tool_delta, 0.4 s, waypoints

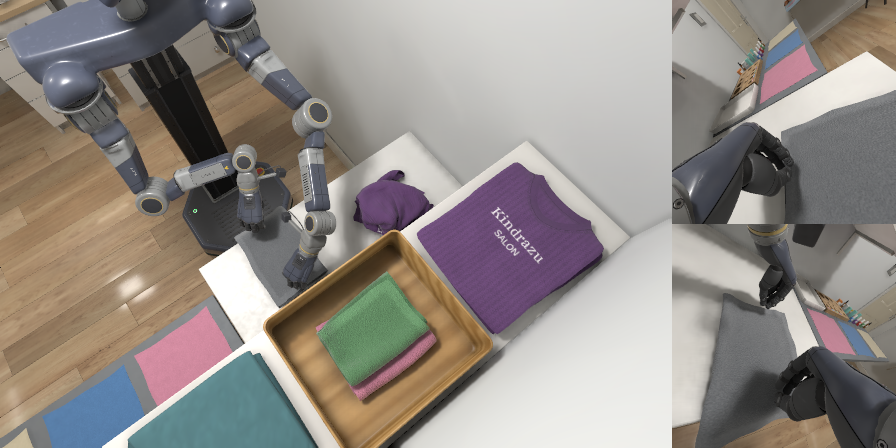R -246 1229 497, 2 100 -2, 1 -2 -100, 2, tips 14 39 124, 21 56 125, 4 56 125, -13 56 122, -28 58 110. L -126 1230 323, 0 100 -3, 59 3 81, 0, tips 13 -42 123, 22 -54 125, 4 -56 125, -13 -56 122, -28 -57 109. Base. Camera 1286, 0 93 37, 100 0 0

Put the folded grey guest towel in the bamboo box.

R494523467489505474525t501484501i500514501m500515500r500515500l499515500 L509519465511495475527t501519502i500484500m500485500r500485500l500486500 B501500500
